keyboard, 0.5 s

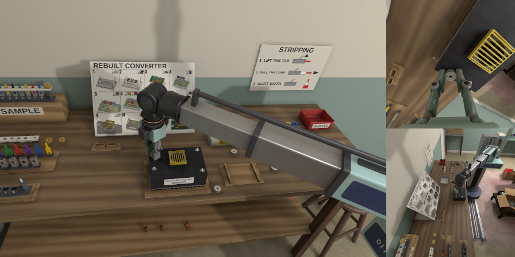R -78 648 623, 0 100 0, 73 0 -69, 23. Base. Camera 753, 6 64 76, 100 -9 0

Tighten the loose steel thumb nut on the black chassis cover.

> s1 e63 x23
